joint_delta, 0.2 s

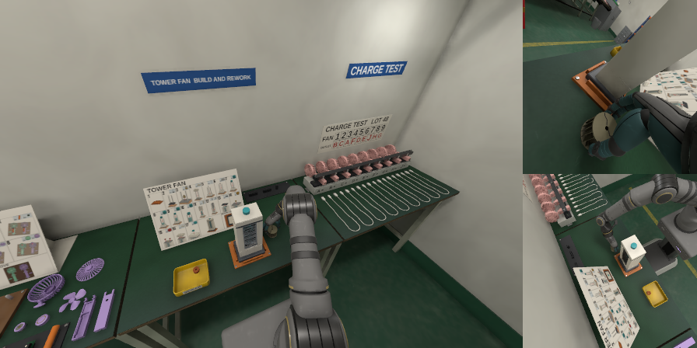R joints 20 61 -10 73 45 72 -139, 493 -108 31, 0 1 -100, 1 100 1, 46, tips 13 5 105, 20 64 106, 5 64 105. Torso joints 569. Base. Camera 21 127 776, 75 -29 -60, -36 -93 0

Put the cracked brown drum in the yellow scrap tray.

R500500500500500500500483t500514499i499497499m500494498 B500500500
